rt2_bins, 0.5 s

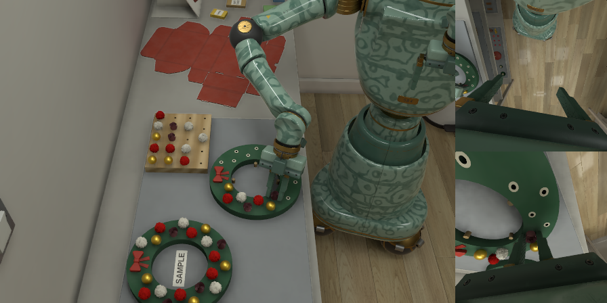R 580 -313 50, 43 -6 -90, 14 99 0, 22. L 348 29 310, 0 0 -100, 0 100 0, 110. Base. Camera 1392 -209 1105, -65 -19 -74, -28 96 0

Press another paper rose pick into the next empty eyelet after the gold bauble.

0 128 128 132 128 128 128 218 128 128 128 128 128 128 0 128 128 128
